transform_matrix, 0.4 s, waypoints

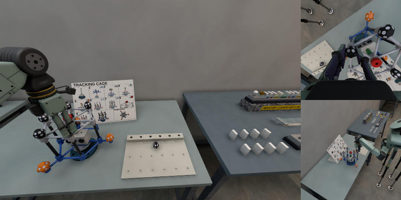R 603 218 261, 0 0 -100, 67 74 0, 30. Base. Camera 242 -22 580, 81 -21 -55, -25 -97 0
matrix: -0.741 0.671 -0.004 0.603 0.671 0.741 0.001 0.218 0.003 -0.002 -1.000 0.261; gripper: 0.030
base: 0.000 0.000 0.000

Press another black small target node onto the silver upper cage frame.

matrix: -0.741 0.671 -0.003 0.603 0.671 0.741 -0.001 0.218 0.002 -0.003 -1.000 0.242; gripper: 0.000
